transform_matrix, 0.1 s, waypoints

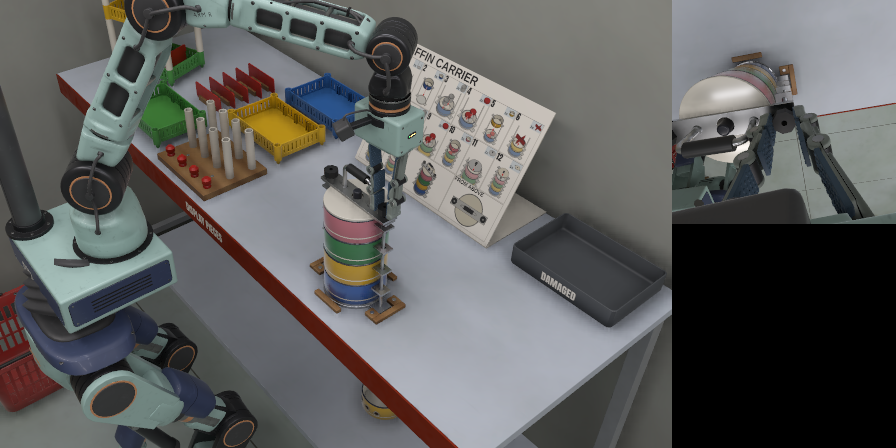R 367 -389 249, 0 0 -100, 9 -100 0, 24. Base. Camera -319 -1124 1011, 48 61 -63, 78 -62 0
matrix: 0.996 0.090 0.004 0.367 0.090 -0.996 -0.004 -0.389 0.004 0.004 -1.000 0.249; gripper: 0.024
base: 0.000 0.000 0.000

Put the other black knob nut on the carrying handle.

matrix: 0.995 0.098 0.004 0.373 0.098 -0.995 0.000 -0.390 0.004 0.000 -1.000 0.245; gripper: 0.000
base: 0.000 -0.001 0.000
